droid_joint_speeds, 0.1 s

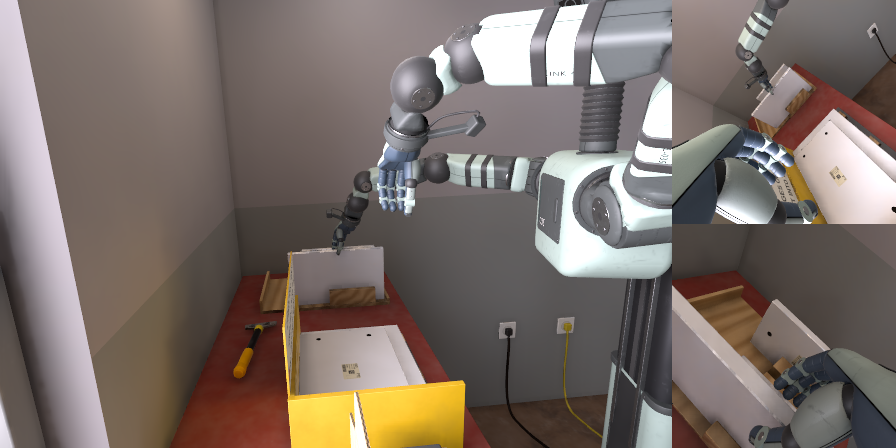R joints 97 31 64 46 61 9 -1, 672 -386 189, 19 22 -96, 42 -90 -12, 39, tips 13 14 104, 18 65 106, 3 65 105, -11 66 102. L joints 171 49 29 108 37 -54 -85, 419 226 456, 0 2 -100, -36 93 2, 36, tips 12 -15 104, 18 -64 105, 3 -64 105, -10 -64 102. Torso joints 826. Base. Camera 391 860 576, 21 -95 -22, -98 -21 -4

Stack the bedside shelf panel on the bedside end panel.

[-0.17, -0.02, -0.03, -0.04, -0.17, 0.02, 0.04, 0.50, 0.000, 0.000, 0.000, 0.000, 0.000, 0.000, 0.000, 0.000, 0.000, 0.000, 0.000, 0.000, 0.00, 0.00, 0.00, 0.00, 0.00, 0.00, 0.00, 0.56, 0.000, 0.000, 0.000, 0.000, 0.000, 0.000, 0.000, 0.000, 0.000, 0.000, 0.000, 0.000, 0.000, 0.000, 0.000, 0.00]
